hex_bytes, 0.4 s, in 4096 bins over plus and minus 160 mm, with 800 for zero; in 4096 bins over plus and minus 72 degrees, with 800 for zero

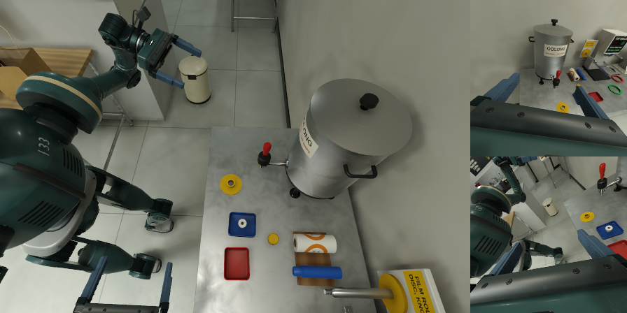R -186 476 17, -8 46 88, 95 30 -7, 110. L -126 417 514, 90 34 -27, -33 11 -94, 110. Base. Camera 839, 1 87 48, 100 -1 0

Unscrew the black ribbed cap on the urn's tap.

6418A08F680080080000060483D8B6800800800000800800800
